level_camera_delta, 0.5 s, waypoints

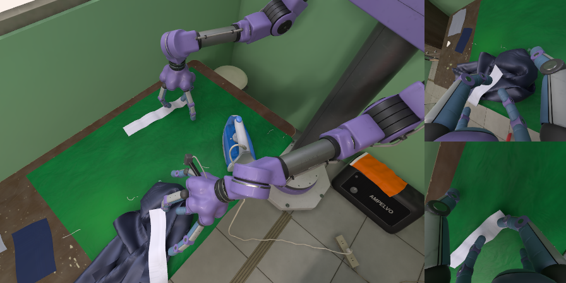R -95 782 692, -3 100 -2, 59 0 -81, 195, tips 0 -110 179, 20 0 179, 0 109 179, -47 0 179. L -65 688 199, -68 73 -4, -6 0 100, 195, tips 0 110 179, 23 0 179, 0 -110 179, -22 0 179. Camera 810, 5 85 53, 100 -6 0

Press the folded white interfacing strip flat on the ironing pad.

R503510502500500500500t500500500i500500500m500500500r500500500 L500500500t500500500i500500500r500500500
